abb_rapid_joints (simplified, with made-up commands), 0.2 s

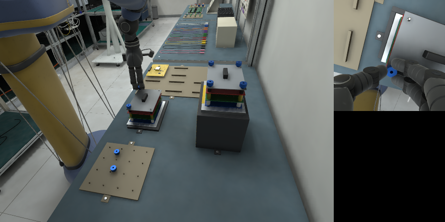R joints 78 53 -110 129 -71 -24 -103, 484 -267 108, -1 0 -100, -6 -100 0, 5, tips 0 -15 176, 15 12 178, -15 14 178. Torso joints 895. Base. Camera 570 -1029 538, 3 78 -62, 99 -10 -7
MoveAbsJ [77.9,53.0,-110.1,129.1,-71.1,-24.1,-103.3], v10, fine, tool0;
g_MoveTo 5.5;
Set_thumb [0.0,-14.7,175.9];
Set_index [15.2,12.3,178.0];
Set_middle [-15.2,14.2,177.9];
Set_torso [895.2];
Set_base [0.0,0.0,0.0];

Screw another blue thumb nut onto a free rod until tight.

MoveAbsJ [77.4,53.1,-109.4,128.9,-71.4,-24.3,-79.6], v20, fine, tool0;
g_MoveTo 0.0;
Set_thumb [0.0,-8.3,173.4];
Set_index [15.2,6.9,176.0];
Set_middle [-15.2,8.2,176.0];
